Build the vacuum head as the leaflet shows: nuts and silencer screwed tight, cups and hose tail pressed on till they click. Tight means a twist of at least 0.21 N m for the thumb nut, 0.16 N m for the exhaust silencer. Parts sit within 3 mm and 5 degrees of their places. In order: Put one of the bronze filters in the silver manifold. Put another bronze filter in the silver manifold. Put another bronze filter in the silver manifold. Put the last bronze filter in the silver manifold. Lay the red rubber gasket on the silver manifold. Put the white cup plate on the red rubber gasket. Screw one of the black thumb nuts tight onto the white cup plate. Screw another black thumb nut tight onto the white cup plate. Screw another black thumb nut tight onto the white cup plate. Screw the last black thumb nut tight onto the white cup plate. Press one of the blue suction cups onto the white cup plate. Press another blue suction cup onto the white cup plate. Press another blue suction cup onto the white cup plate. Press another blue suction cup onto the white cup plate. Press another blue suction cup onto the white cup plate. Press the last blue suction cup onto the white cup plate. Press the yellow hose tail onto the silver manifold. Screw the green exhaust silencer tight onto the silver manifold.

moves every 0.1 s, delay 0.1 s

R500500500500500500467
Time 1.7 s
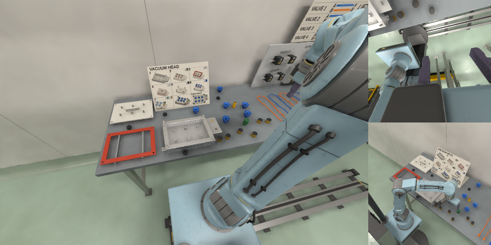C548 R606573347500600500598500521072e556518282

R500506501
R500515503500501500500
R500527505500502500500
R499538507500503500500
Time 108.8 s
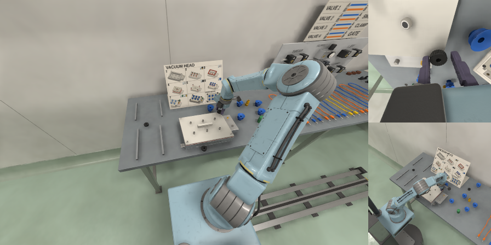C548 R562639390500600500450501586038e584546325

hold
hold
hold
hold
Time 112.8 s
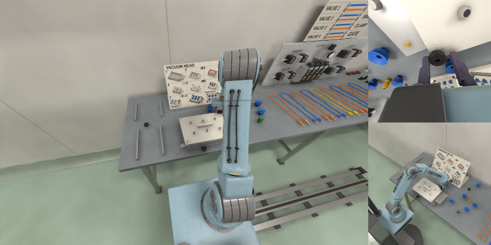C548 R563640394501600500400501500039e539540333

R499501501500497501500
R501501502500490501500
R502501503500479500500
R500500505500464500500
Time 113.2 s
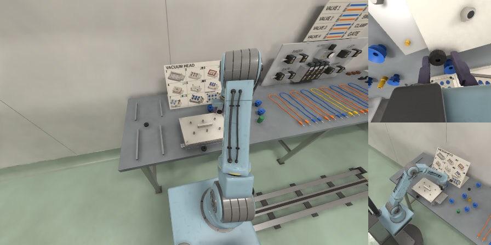C548 R564640394500600500401500484039e541540333

R498499507500452500500
R496500507500447500500
R494500506500447500500e518501499
R493500505500448500500e518501498
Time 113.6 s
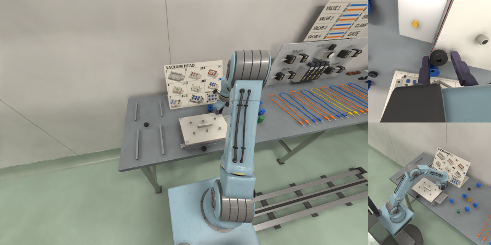C548 R562640397500600500432500426039e545540333

R493500503500448500500
R492500501500447500500
R492500499500448500500
R492500498500448500500
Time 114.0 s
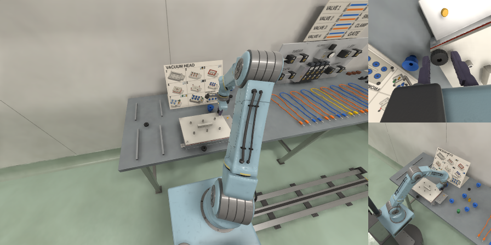C548 R559640398500600500516500401039e553540332

R492500497500448500500
R493500495500447500500
R495500493500448500500e517499494
R496500492500448500500
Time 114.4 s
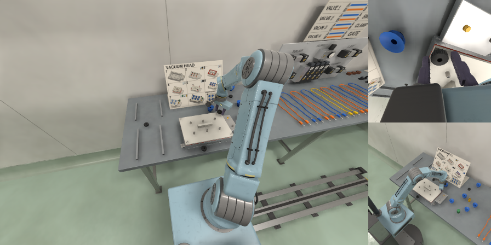C548 R556640396500600500582500443039e560540330

R498500493501448500500
R499500492501447500500
R501500491500447500500
R502500492500448500500
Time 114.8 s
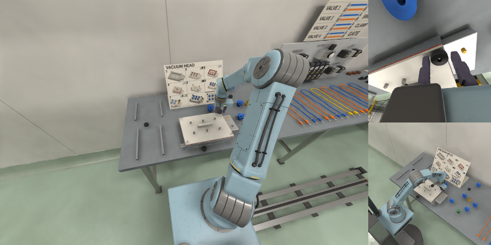C548 R555640393500600500600500509039e564540328

R504500493500447500500
R506500494500447500500e521504495
R507500495500447500500e522505495
R508500496500448500500e520506495
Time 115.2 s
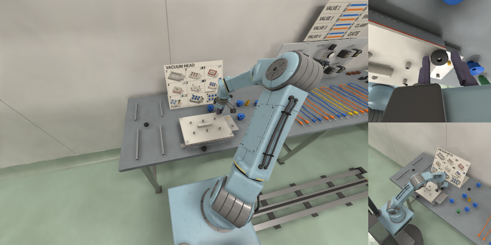C548 R558640389500600500553500585039e574541325

R507500497500449500500e519506496
R508500500500449500500
R508500501500452500500
R505500502500461500500
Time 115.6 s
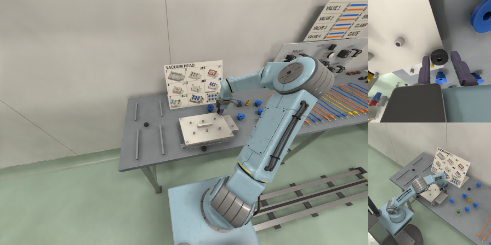C548 R561640389500600500479501598039e582545324

R503500503500471500500
R502501503500482501500
R501501502500490501482
hold
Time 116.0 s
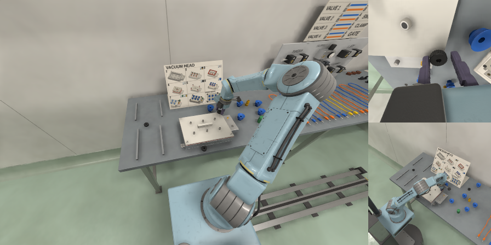C548 R562640390500600500450500587038e585546325

R499499501
hold
hold
hold
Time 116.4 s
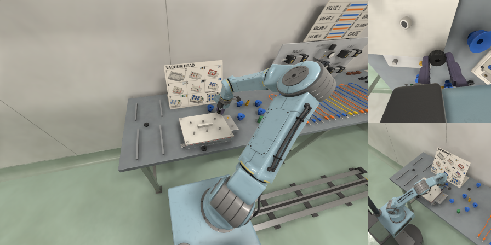C548 R562640390500600500449500586029e585547325

R500500499500503500500
R499500499500513500500
R497500499500525500500
R495500499500539500500e489494500
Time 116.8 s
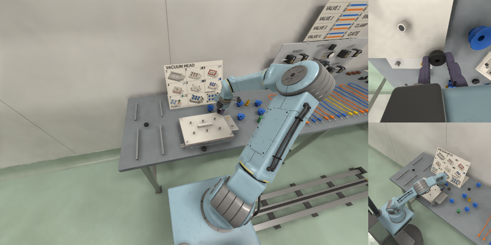C548 R561640390500600500462500592029e584546325

R494500499500548500500e486493501
R494500500500552500500e483493502
R494500501500552500500e482493503
R494500503499552500500e482494504
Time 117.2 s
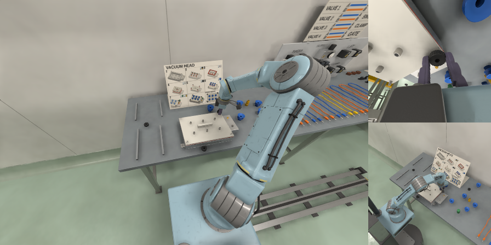C548 R558640390500600500542500591029e576542326

R495500504499552500500e482496504
R496500505499553500500e482497504
R497500505499553500500e483497505
R498500506499553500500e484498506
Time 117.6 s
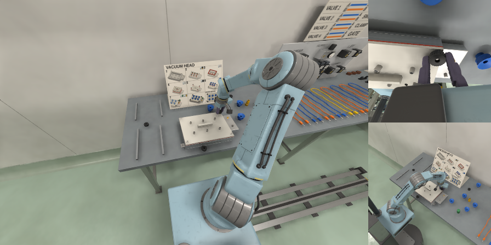C548 R557640392500600500594500533029e568540327

R499500506499553500500
R500500506500553500500
R502500506500552500500
R503500505500552501500
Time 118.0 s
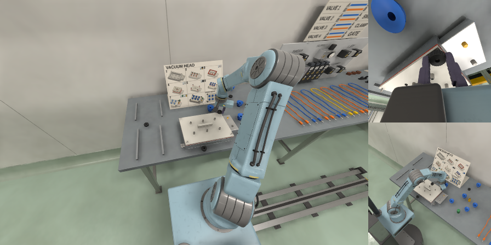C548 R557640395500600500589500454029e561540330

R504500505500552501500
R505500504500552501500
R505500503500552501500e490501503
R506500501500553500500e490500502
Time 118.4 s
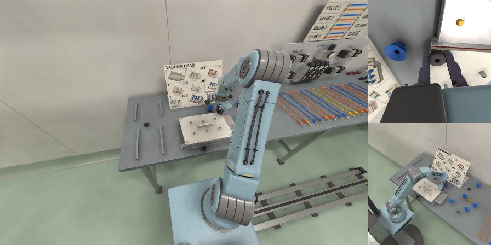C548 R559640397500600500530500405029e555540331

R506500500500553500500
R506500499500551500500
R505500498500552500500
R505500497500553500500
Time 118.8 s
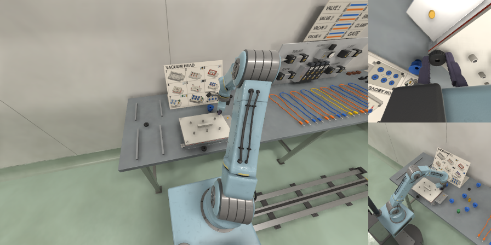C548 R561640397500600500451500413029e548540332

R504500496500551501500
R503500495500551501500
R502500494500550500500e487499500
R501500495500540500500
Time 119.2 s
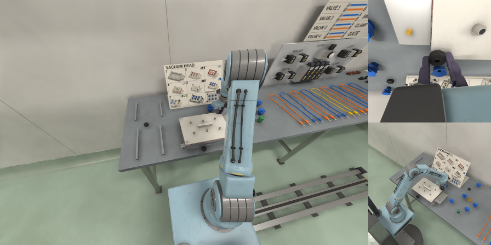C548 R563640395500600500404501473029e542540333

R500500497500528500500
R499500498500515500500
hold
R499500500
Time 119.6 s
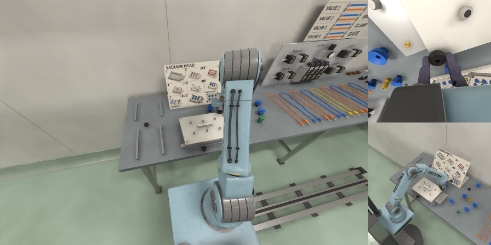C548 R563640394501600500400501500029e539540333

hold
R499500500500499500514
R499500500500499500510
hold
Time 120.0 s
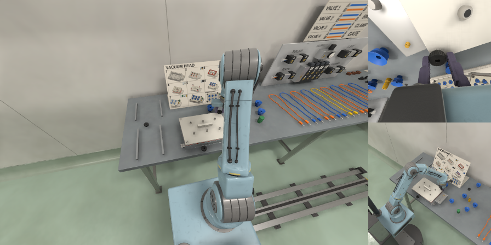C548 R563640394501600501400501500039e539540333

hold
R499500500500498501500
R501500501500491501500
R502500503500481500500
